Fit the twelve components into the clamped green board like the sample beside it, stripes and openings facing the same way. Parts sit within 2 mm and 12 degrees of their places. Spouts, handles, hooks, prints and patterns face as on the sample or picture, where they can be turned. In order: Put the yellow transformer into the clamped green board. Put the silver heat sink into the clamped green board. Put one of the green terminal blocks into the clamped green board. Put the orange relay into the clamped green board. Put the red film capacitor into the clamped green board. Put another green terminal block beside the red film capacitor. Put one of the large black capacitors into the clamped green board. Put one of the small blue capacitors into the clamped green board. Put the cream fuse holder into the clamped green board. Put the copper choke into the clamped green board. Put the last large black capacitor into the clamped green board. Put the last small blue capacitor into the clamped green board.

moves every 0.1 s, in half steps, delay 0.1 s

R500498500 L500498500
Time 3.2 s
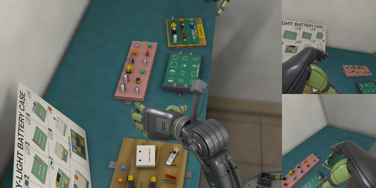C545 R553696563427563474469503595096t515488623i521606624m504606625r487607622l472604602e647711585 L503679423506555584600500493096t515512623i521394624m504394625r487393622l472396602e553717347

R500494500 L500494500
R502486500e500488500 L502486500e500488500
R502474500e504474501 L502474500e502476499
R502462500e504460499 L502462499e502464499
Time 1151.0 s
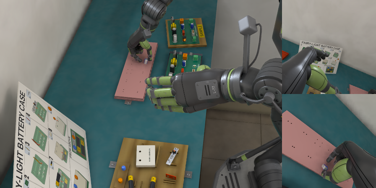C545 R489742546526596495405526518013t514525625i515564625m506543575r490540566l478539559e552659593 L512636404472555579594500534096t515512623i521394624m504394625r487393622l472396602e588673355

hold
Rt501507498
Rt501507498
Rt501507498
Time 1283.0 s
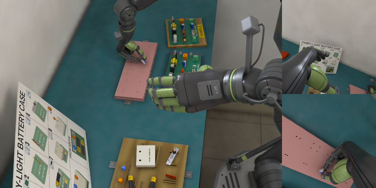C545 R483744547558580488423559523007t513520626i520540619m507545563r490543556l478542551e540666576 L513636404472555579594500534096t515512623i521394624m504394625r487393622l472396602e588673355

R492488508503500521500
R494486507503500521500
R494486507503500521500
R497486505503502521500t504533490i500495497
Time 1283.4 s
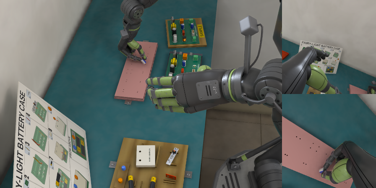C545 R483743547549587490417550524005t513523626i520540619m507545563r490543556l478542551e543662582 L513636404472555579594500534096t515512623i521394624m504394625r487393622l472396602e588673355

R499484506503502521500i500494496
R499482504503500519500t503531490i500492495
Rt503529491
Rt502527491i501489493
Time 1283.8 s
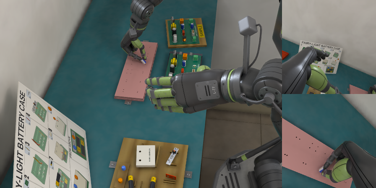C545 R484742547535593492410536525003t515527626i519544621m507545563r490543556l478542551e547659587 L512636404472555579594500534096t515512623i521394624m504394625r487393622l472396602e588673355

R493490502t502528491i502486493
hold
Rt501521494i501489494
R499494504t501507499i501497498
R505496503t501499500i501502500
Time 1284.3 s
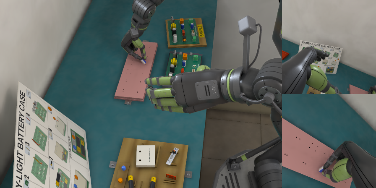C545 R484742547534594493410535525002t514528626i518544622m507545563r490543556l478542551e548659587 L512636404472555579594500534096t515512623i521394624m504394625r487393622l472396602e588673355

R506496501501498504500t500496500i500504500
R505494497501494511500t500494499i500505500
R505494495501492515500t501494499i499517503m500499505r500498504l501498503
R505494497500492516500t501499499i498517503m500499506r500499503l501497505
